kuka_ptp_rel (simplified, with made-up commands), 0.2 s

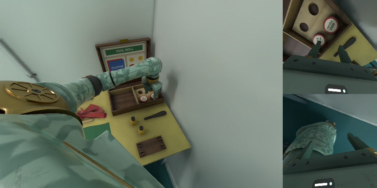R joints -23 0 -8 97 18 -81 32, 186 -193 606, 0 0 -100, 0 -100 0, 110. L joints 45 41 -41 93 96 -123 71, 488 301 877, 1 0 -100, -7 -100 0, 57. Torso joints 355. Base. Head 41 49. Camera 119 52 1388, 50 43 -75, 66 -75 0

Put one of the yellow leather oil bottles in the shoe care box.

L: PTP_REL {A1 -3.63, A2 4.88, A3 -0.83, A4 9.46, A5 1.93, A6 0.46, A7 5.39}
L: GRIP(54.0)
